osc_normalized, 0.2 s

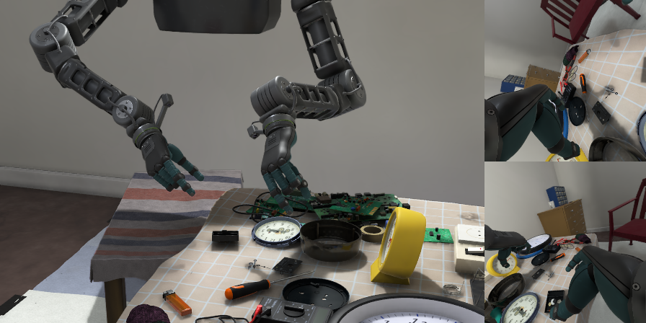R 538 143 125, -13 75 -65, 99 17 0, 51, tips 15 1 125, 15 92 126, 7 43 74, -10 40 66. L 589 376 132, 9 56 -82, -99 17 1, 48, tips 15 -4 124, 15 -90 125, 7 -43 74, -10 -40 66. Base. Camera 1736 636 582, -91 -29 -30, -31 95 0

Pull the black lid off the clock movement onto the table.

done
